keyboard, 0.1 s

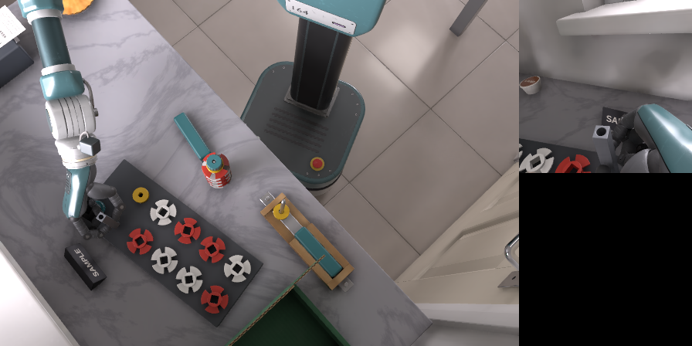R -284 933 140, 56 71 -43, -62 1 -79, 3, tips 18 33 106, 19 58 108, 6 43 71, -10 40 63, -21 40 57. Camera 981, -1 97 25, 100 1 0

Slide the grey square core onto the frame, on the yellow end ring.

> d3 r13 x3
